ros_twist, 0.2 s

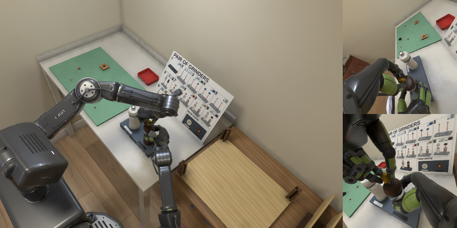R 519 94 109, -12 81 -57, 99 15 0, 41, tips 15 17 125, 24 73 126, 6 73 124, -10 43 56, -22 42 51. L 517 101 191, 1 1 -100, 30 -95 -1, 12, tips 15 -32 124, 24 -58 126, 6 -59 125, -10 -42 56, -22 -42 51. Base. Camera 82 -447 1113, 46 44 -78, 75 -65 7

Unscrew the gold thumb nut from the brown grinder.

right_twist: {linear: {x: 0.000, y: 0.000, z: 0.000}, angular: {x: 0.00, y: 0.00, z: 0.00}}
right_gripper: {position: 0.027}
right_thumb: {thumb_x: 0.000, thumb_y: 0.000, thumb_z: 0.000}
right_index: {index_x: 0.000, index_y: 0.000, index_z: 0.000}
right_middle: {middle_x: 0.000, middle_y: 0.000, middle_z: 0.000}
right_ring: {ring_x: 0.000, ring_y: 0.000, ring_z: 0.000}
right_little: {little_x: 0.000, little_y: 0.000, little_z: 0.000}
left_twist: {linear: {x: 0.001, y: -0.002, z: 0.025}, angular: {x: 0.00, y: 0.00, z: 0.00}}
left_gripper: {position: 0.000}
left_thumb: {thumb_x: 0.000, thumb_y: 0.000, thumb_z: 0.000}
left_index: {index_x: 0.000, index_y: 0.000, index_z: 0.000}
left_middle: {middle_x: 0.000, middle_y: 0.000, middle_z: 0.000}
left_ring: {ring_x: 0.000, ring_y: 0.000, ring_z: 0.000}
left_little: {little_x: 0.000, little_y: 0.000, little_z: 0.000}
cmd_vel: {linear: {x: 0.000, y: 0.000}, angular: {z: 0.00}}
